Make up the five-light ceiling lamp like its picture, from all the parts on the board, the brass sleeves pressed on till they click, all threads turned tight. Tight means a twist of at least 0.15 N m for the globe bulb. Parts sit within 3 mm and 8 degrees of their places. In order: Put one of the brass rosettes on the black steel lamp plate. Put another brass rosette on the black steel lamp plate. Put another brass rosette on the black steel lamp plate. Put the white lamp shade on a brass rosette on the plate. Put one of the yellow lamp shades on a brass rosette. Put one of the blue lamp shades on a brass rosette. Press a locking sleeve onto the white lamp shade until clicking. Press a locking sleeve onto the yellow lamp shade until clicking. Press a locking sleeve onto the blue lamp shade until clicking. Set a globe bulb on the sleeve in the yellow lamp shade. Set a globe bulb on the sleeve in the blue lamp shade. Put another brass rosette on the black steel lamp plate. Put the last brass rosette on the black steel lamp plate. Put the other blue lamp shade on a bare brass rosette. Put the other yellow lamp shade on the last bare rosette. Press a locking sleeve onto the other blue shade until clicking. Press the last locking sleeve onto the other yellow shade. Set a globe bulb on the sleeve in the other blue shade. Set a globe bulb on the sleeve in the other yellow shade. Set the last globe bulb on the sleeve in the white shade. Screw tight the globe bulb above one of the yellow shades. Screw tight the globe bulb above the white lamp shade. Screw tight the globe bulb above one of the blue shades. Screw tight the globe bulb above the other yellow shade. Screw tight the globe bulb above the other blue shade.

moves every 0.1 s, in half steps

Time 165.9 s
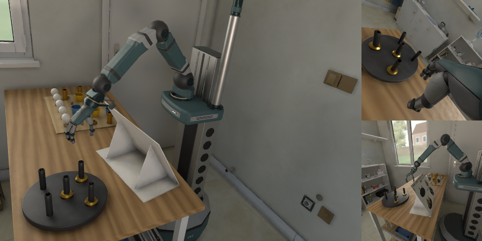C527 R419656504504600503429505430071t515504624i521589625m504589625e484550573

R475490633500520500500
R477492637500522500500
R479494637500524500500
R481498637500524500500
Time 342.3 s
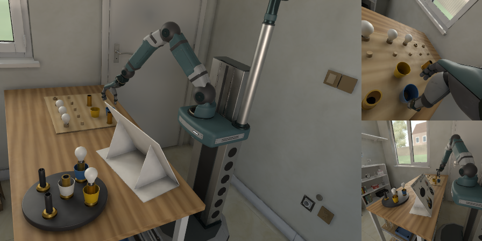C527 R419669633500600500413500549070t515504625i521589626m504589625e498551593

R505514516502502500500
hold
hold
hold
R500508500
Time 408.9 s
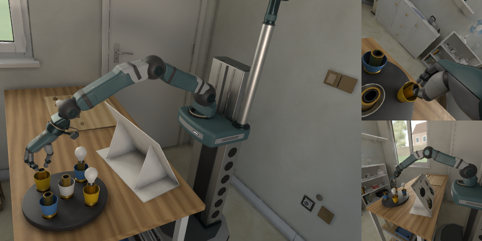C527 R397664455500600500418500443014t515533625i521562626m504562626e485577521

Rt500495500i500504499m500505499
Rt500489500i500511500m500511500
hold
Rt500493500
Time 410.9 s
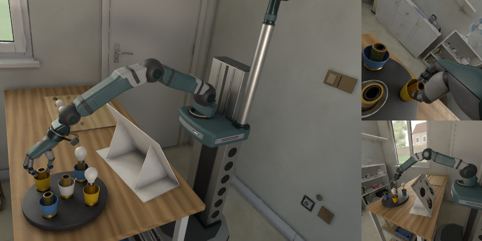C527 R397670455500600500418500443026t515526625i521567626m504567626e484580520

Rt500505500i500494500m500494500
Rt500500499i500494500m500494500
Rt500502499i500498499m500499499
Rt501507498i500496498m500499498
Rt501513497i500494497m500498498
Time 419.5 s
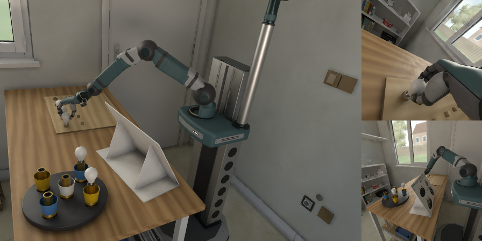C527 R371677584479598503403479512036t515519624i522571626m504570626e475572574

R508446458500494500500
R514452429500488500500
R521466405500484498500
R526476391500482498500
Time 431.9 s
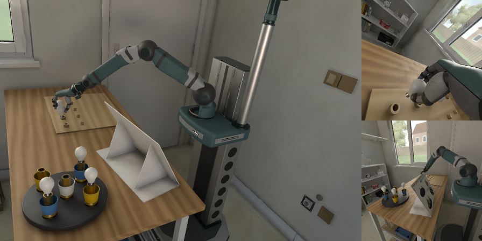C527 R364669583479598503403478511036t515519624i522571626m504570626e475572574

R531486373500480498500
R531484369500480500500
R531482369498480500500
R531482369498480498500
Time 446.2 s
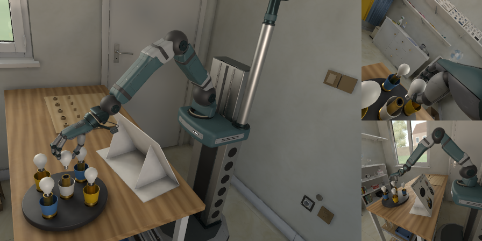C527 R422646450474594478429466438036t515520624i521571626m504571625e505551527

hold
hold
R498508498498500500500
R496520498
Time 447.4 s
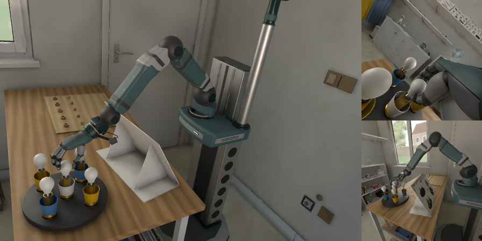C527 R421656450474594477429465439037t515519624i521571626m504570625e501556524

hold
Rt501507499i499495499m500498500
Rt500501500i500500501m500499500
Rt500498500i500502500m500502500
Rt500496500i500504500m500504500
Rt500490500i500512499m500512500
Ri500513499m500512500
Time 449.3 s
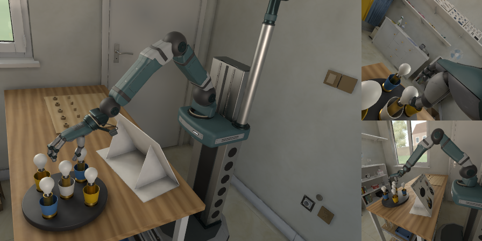C527 R421645450474594478429466439059t515510624i521584625m504583625e505551527

R508402508502500498500
R523404519504500494500
R542422536509500490500
R559446551511500487500
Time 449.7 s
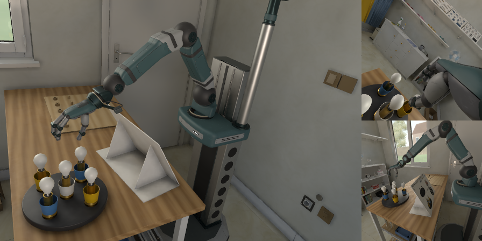C527 R426625454477595480428470438059t515510624i521584625m504583625e515541535

R571468560513500483500
R575478564515500481500
R577484566517500481500
R577484566517500481500
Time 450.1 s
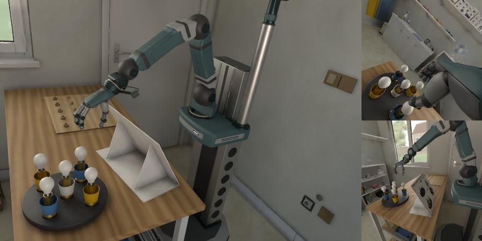C527 R442620468489599490425485436059t515510624i521584625m504583625e527533546

R577484566517500481500
R577484566517500481500
R573486564515500481500
R569486560515500483500
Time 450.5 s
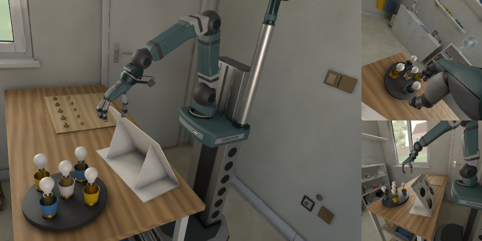C527 R458616482502600501424502435059t515510624i521584625m504583625e539529556

R556490547513500485500
R537494530509500490500
R519498517504500494500
hold
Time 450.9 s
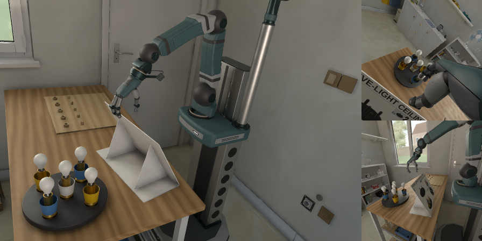C527 R467615490508599507424511435059t515510624i521584625m504583625e545529562

hold
hold
hold
B498500506
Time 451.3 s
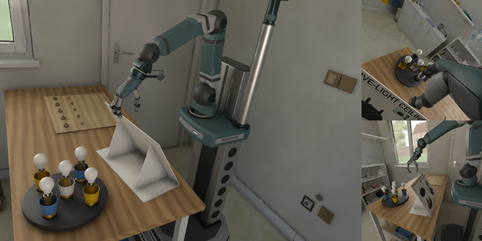C527 R467615490509599507424512436059t515510624i521584625m504583625e545529562

B493500515
B488500526
R504498500500500500500 B484499536
B480499547
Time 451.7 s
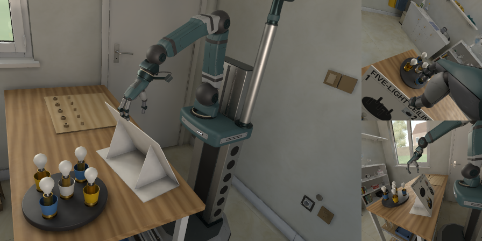C527 R477614486509599508429512430059t515510624i521584625m504583625e550529563

B475499555
B471498562
B469498568
R502500500 B467498572
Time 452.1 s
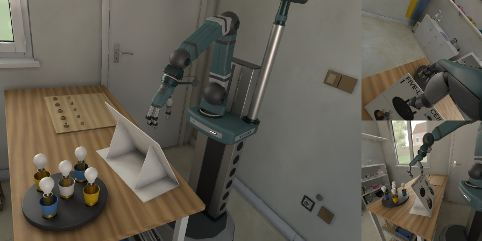C527 R504614479507599510443512419059t515510624i521584625m504583625e561529568

B465498577
B465497580
B464497581
B464497578
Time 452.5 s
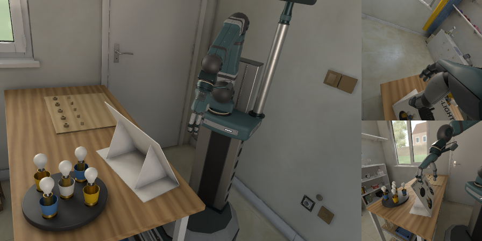C527 R540615478504599511464512407059t515510624i521584625m504583625e574529578

B465497576
B467497572
B469498567
B473498560
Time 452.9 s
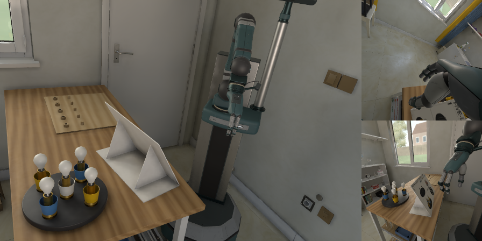C527 R572614484502599512485512402059t515510624i521584625m504583625e584529589

B476498554
B480499545
B484499534
R498500498 B489499525
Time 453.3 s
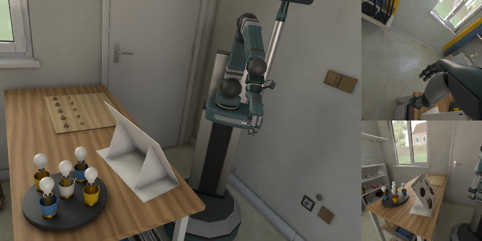C527 R592614492500599512499512401059t515510624i521584625m504583625e589529597

R498500498 B494499515
R498500498 B499499508
B506499511
B516500522
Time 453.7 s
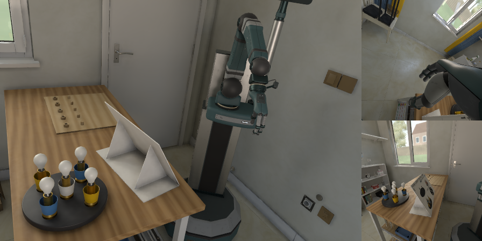C527 R595614493500599512502512401059t515510624i521584625m504583625e589529598

B525500536
R502502496 B533501548
B541502558
B548503567
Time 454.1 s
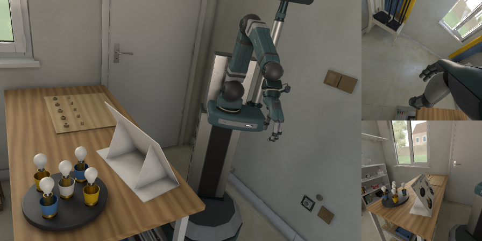C527 R610614481499599512514512402059t515510624i521584625m504583625e591529585

B553503573
B556504578
R502500502 B559505582
B560505582
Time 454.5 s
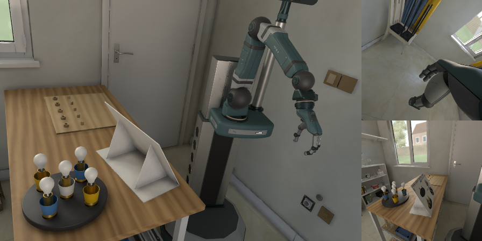C527 R638614465496599511535512407059t515510624i521584625m504583625e597529562

B560505580
B557505577
B554505572
B550504564
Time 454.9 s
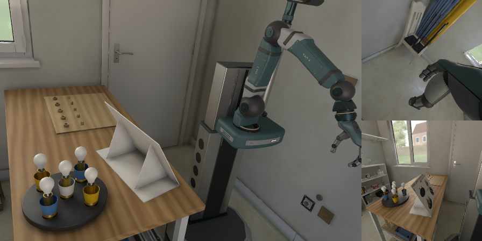C527 R672615455494599510556512418059t515510624i521584625m504583625e609529540

B544503555
R500500500 B536503545
R498498502 B528502536
B519502523
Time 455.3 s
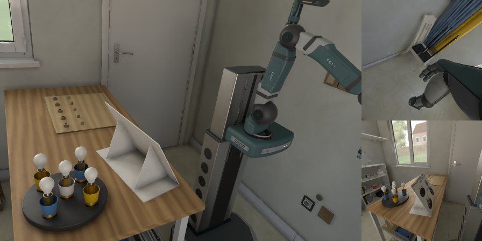C527 R694615452492599509567512427059t515510624i521584625m504583625e619529527

B510501510
R498498502
R498498500
hold
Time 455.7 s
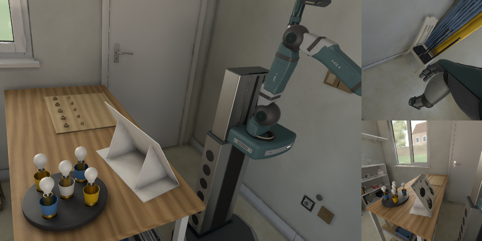C527 R696614451492599509568512428059t515510624i521584625m504583625e621529525

hold
B500500500
B502500499
B506500496
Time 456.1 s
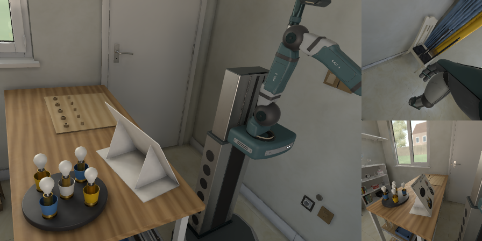C527 R696614451492599509568512428059t515510624i521584625m504583625e621529525

B511500491
B517500485
B523500480
B529499476
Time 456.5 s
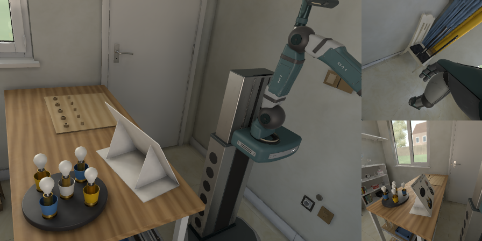C527 R697614441492599509565512425059t515510624i521584625m504583625e625529519

R500500498 B534499471
B539499469
B544498465
B549498461
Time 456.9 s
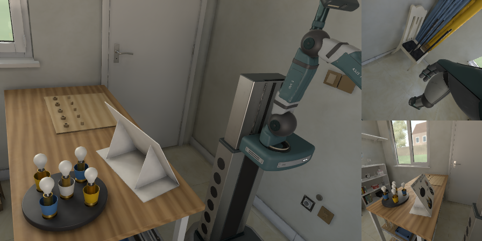C527 R697614418493599510558512419059t515510624i521584625m504583625e631529504

B553497459
B557497457
R498500498 B561497455
B564497453
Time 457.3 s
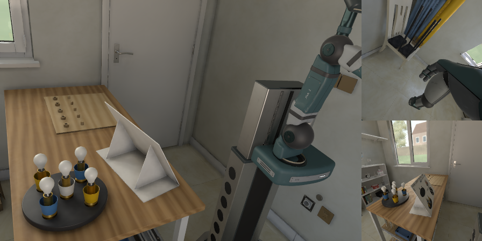C527 R693614386494599510547512412059t515510624i521584625m504583625e639529481

B566496450
B569496449
B572496449
B573496448
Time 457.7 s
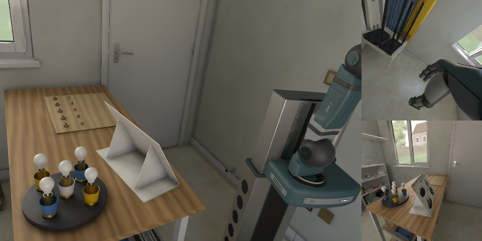C527 R682614349496599511532512406059t515510624i521584625m504583625e644529451

B574496446
B574496446
B575496446
B575496446
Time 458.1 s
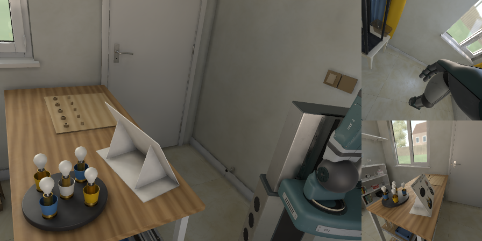C527 R665614311498599512516512402059t515510624i521584625m504583625e645529419

B574496446
B573496446
B572496447
B569496449
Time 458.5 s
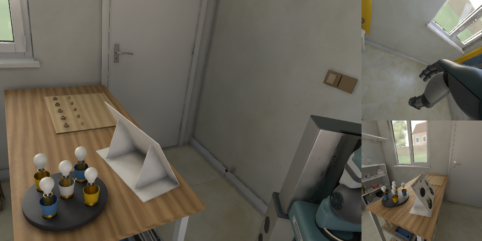C527 R643614278500599512500512401059t515510624i521584625m504583625e640529387

B567496452
B565497454
B561497457
R500500502 B557497458
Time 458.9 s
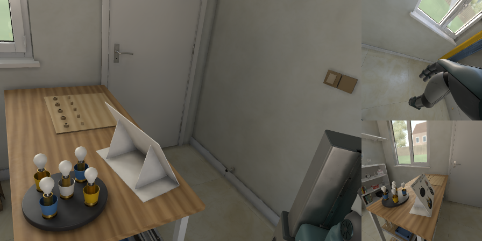C527 R619614253502599512486512402059t515510624i521584625m504583625e632529361

B553497461
B549498465
B545498469
B539498472
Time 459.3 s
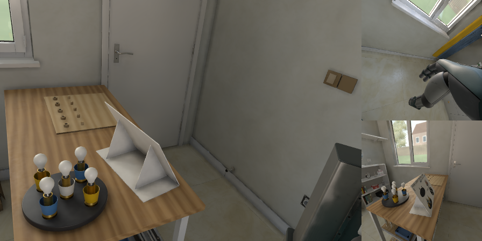C527 R599614236503599512475512404059t515510624i521584625m504583625e622529341

B534498476
B529499481
R502498500 B524499487
B518499490
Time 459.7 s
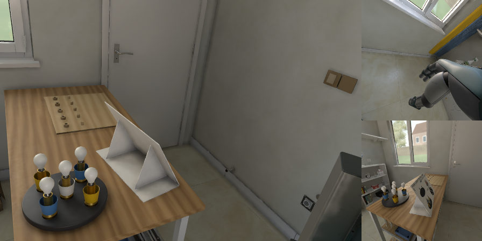C527 R587614227504599511470512406059t515510624i521584625m504583625e616529330

B512499493
B506499496
B502499497
B502499493
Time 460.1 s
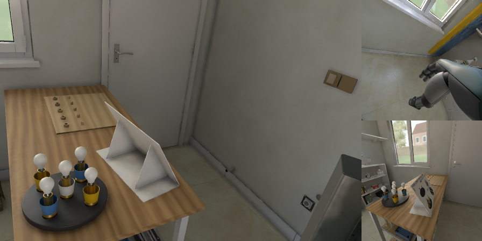C527 R585614225504599511469512406059t515510624i521584625m504583625e614529327

B504499487
B506499483
B508499479
R500500502 B510499474
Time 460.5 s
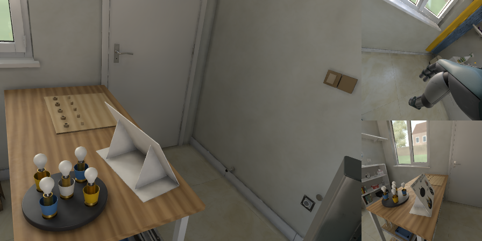C527 R576614225504599511463512408059t515510624i521584625m504583625e612529325

B512499470
B514499466
B516499461
R498500500 B517499456
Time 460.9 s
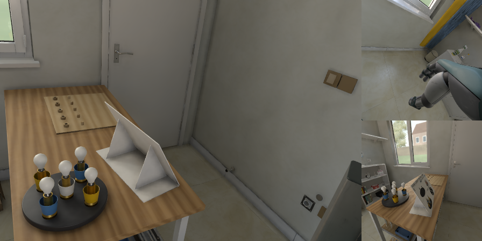C527 R559614226506599510453512413059t515510624i521584625m504583625e607529321

B519499452
B521498447
B522498443
B523498441
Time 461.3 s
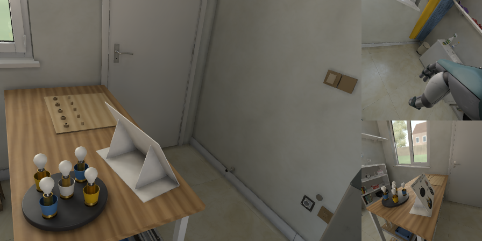C527 R534614231507599509438512422059t515510624i521584625m504583625e598529316

B525498439
B527498436
B528498432
B528498429
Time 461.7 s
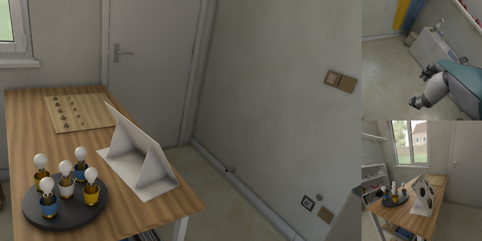C527 R505614242509599508423512438059t515510624i521584625m504583625e587529312

R498500502 B529498428
B530498426
B531498422
B531497420
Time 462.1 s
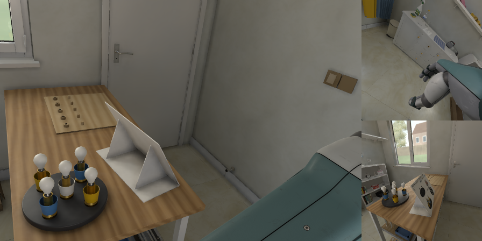C527 R476614263511599505410512458059t515510624i521584625m504583625e572529311

B532497419
B532497419
B532497419
B532497419
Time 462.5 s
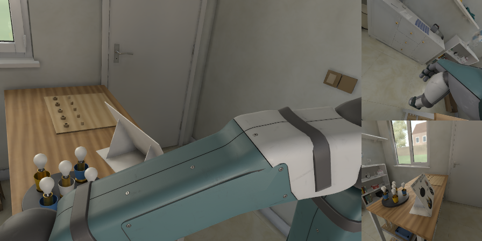C527 R452614292512599502402512483059t515510624i521584625m504583625e557529313

B533497418
B532497419
B532497419
B531498421
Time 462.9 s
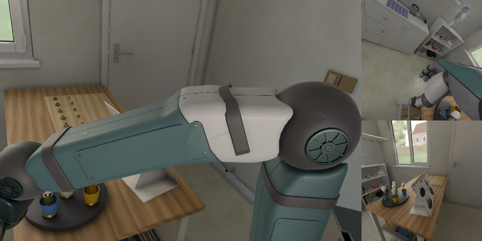C527 R436614325512599499401512508059t515510624i521584625m504583625e543529319

B530498423
B530498423
B529498425
B528498428
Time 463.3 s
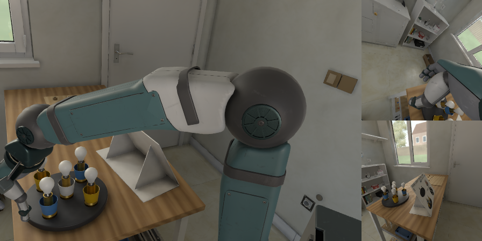C527 R430614359511599496406512532059t515510624i521584625m504583625e532529328

B527498430
B526498434
B525498437
B523498441
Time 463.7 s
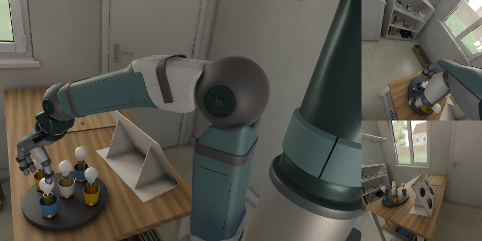C527 R431614390510599494415512551059t515510624i521584625m504583625e524529338

B522499445
B520499449
B519499451
B517499455
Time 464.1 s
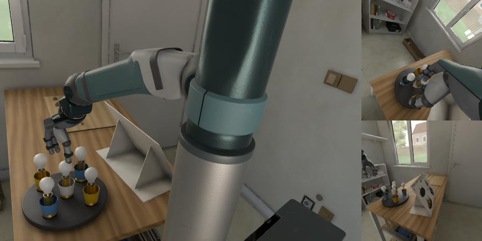C527 R435614412509599492424512563059t515510624i521584625m504583625e520529346

B515499460
R500500498 B513499464
B512499469
B510499474
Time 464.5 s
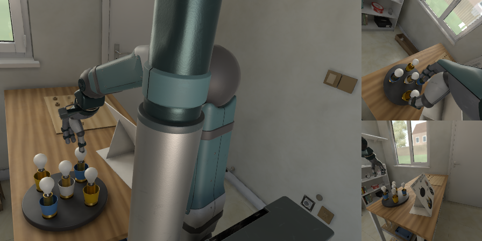C527 R440614426508599491430512571059t515510624i521584625m504583625e517529352

B508499479
B505499484
R500498498 B503499489
B501499493
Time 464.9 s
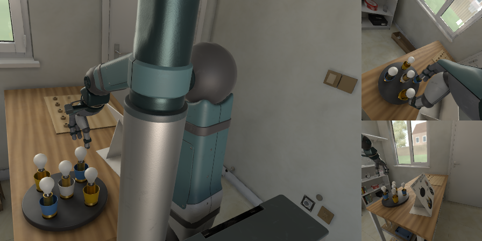C527 R442614430508599491433512573059t515510624i521584625m504583625e516529355

hold
hold
hold
hold
